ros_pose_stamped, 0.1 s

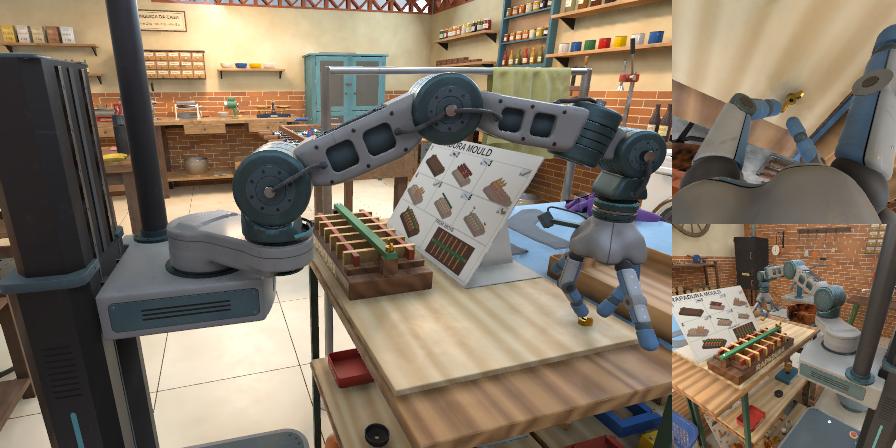R 686 -238 834, 0 0 -100, 97 -23 0, 16, tips 0 -17 157, 124 0 139, 0 18 158, -124 0 138. Base. Camera 123 -736 1187, 22 92 -31, 97 -23 -1
pose: {position: {x: 0.6861, y: -0.2382, z: 0.8345}, orientation: {x: -0.783, y: -0.622, z: 0.000, w: 0.001}}
gripper: {position: 0.0160}
thumb: {thumb_x: 0.0000, thumb_y: -0.0174, thumb_z: 0.1575}
index: {index_x: 0.1236, index_y: 0.0000, index_z: 0.1385}
middle: {middle_x: 0.0000, middle_y: 0.0176, middle_z: 0.1577}
ring: {ring_x: -0.1238, ring_y: 0.0000, ring_z: 0.1384}
base: {forward: 0.0000, left: 0.0000, turn_left: 0.000}

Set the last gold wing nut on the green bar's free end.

pose: {position: {x: 0.6862, y: -0.2383, z: 0.8234}, orientation: {x: -0.786, y: -0.619, z: 0.000, w: 0.002}}
gripper: {position: 0.0164}
thumb: {thumb_x: 0.0000, thumb_y: -0.0179, thumb_z: 0.1574}
index: {index_x: 0.1235, index_y: 0.0000, index_z: 0.1377}
middle: {middle_x: 0.0000, middle_y: 0.0178, middle_z: 0.1579}
ring: {ring_x: -0.1233, ring_y: 0.0000, ring_z: 0.1379}
